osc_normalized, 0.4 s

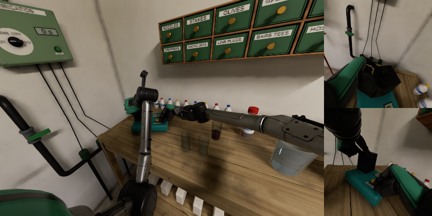R 577 314 64, -12 63 -77, 59 67 46, 0, tips 15 41 124, 21 51 126, 4 49 125, -12 53 121, -28 52 109. L 558 449 133, 69 33 -64, 44 -90 1, 41, tips 16 -9 124, 15 -87 126, 6 -44 64, -10 -41 57, -22 -41 52. Head 30 16. Camera 175 45 369, 75 49 -44, 50 -86 -11

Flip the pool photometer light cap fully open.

[0.000, 0.000, 0.000, 0.000, 0.000, 0.000, 0.99, 0.000, 0.000, 0.000, 0.000, 0.000, 0.000, 0.000, 0.000, 0.000, 0.000, 0.000, 0.000, 0.000, 0.000, 0.000, 0.002, -0.002, 0.113, 0.000, 0.000, 0.000, 0.46, 0.000, 0.000, 0.000, 0.000, 0.000, 0.000, 0.000, -0.006, -0.003, 0.001, -0.004, -0.006, -0.002, -0.006, -0.004, 0.000, 0.000]
